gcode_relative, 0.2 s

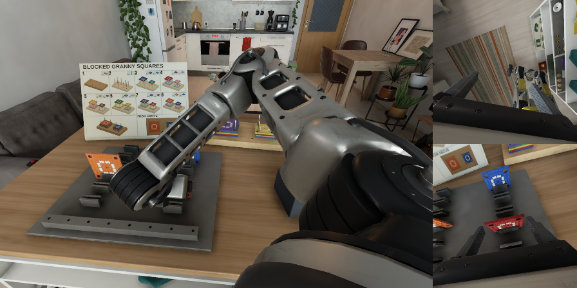R 405 -306 68, 36 -61 -71, -86 -51 0, 90. L 290 330 241, 0 0 -100, 0 -100 0, 110. Base. Head -53 34. Camera 93 -71 448, 49 -66 -56, -80 -60 0

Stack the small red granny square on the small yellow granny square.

T1 G91 G1 X0.0 Y0.0 Z0.0 A0.0 B0.0 C0.0 S53.6
